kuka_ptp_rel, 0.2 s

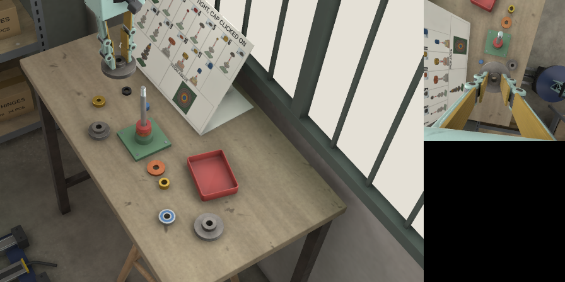R joints 10 38 95 -1 47 -104, 825 -146 227, 0 -1 -100, -100 -7 0, 34. Torso joints 161. Camera 309 -1225 1379, 39 49 -78, 84 -54 7

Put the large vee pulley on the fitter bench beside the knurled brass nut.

PTP_REL {A1 -2.36, A2 1.29, A3 2.09, A4 -0.02, A5 -3.37, A6 2.38}
GRIP(1.4)
